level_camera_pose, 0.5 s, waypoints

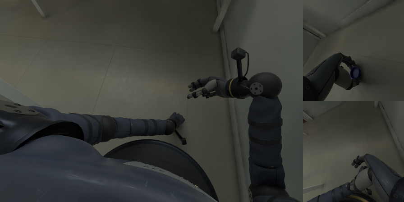R 151 474 292, -82 56 -7, 29 52 80, 58, tips 15 11 125, 23 84 125, 6 83 125, -10 40 67, -22 39 60. L 151 874 298, -6 99 9, -73 2 -68, 34, tips 15 -22 124, 24 -70 125, 6 -71 125, -10 -40 62, -21 -40 56. Base. Head 22 62. Camera 889, 0 88 47, 100 0 0
R538618323418556493529552580058t500500500i500500500m500500500r500500500l500500500 L538718324494599509427502432034t500500500i500500500m500500500r500500500l500500500 B500500500 E500500

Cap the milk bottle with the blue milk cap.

R537610323414550492522551583058i500499500 L538713324494599509427502432019t501483496i499509498m500511497r500499496l500500497
